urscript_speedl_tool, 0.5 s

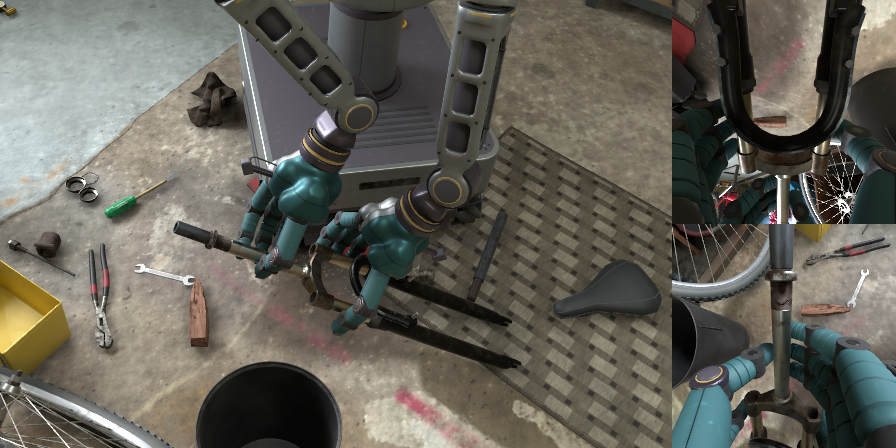R -61 1098 839, -40 87 -27, -16 22 96, 12, tips 0 -26 231, 37 13 234, 0 14 235, -37 16 234. L 90 1176 840, -49 87 -2, 3 0 -100, 151, tips 0 92 232, 37 -86 234, 0 -87 234, -37 -86 234. Camera 1402, 5 76 65, 100 -7 0

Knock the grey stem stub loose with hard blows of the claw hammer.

speedl(in_tool([0.000, 0.000, 0.000, 0.00, 0.00, 0.00]), a=5) # right
rq_move(255) # right
set_thumb([0.000, 0.000, 0.000]) # right
set_index([0.000, 0.000, 0.000]) # right
set_middle([0.000, 0.000, 0.000]) # right
set_ring([0.000, 0.000, 0.000]) # right
speedl(in_tool([0.000, 0.000, 0.000, 0.00, 0.00, 0.00]), a=5) # left
rq_move(87) # left
set_thumb([0.000, -0.010, 0.000]) # left
set_index([0.000, 0.016, 0.000]) # left
set_middle([0.000, 0.018, 0.000]) # left
set_ring([0.000, 0.014, 0.000]) # left
